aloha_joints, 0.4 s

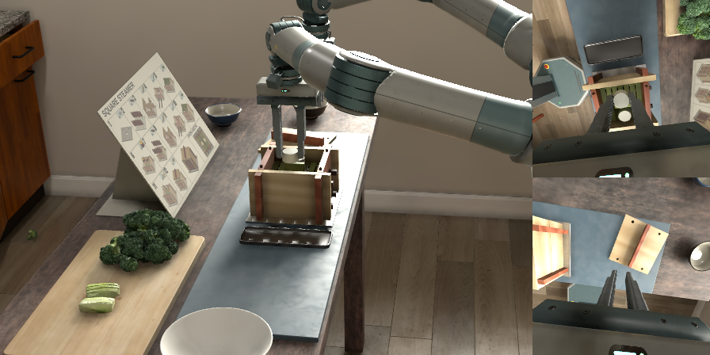R joints 114 43 -107 91 -73 89 46, 644 -287 163, 0 0 -100, 0 -100 0, 20. L joints 111 15 -103 81 110 -87 -27, 655 36 164, 0 1 -100, 100 0 0, 36. Torso joints 628. Base. Camera 303 1793 976, 20 -88 -44, -98 -20 -5
[1.930, 0.267, -1.793, 1.411, 1.926, -1.512, -0.480, 0.28, 1.985, 0.743, -1.866, 1.594, -1.275, 1.556, 0.803, 0.16, 0.628, 0.000, 0.000, 0.000]

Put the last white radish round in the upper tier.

[1.922, 0.266, -1.795, 1.418, 1.922, -1.502, -0.468, 0.26, 1.985, 0.743, -1.866, 1.594, -1.275, 1.556, 0.803, 0.16, 0.628, 0.000, 0.000, 0.000]
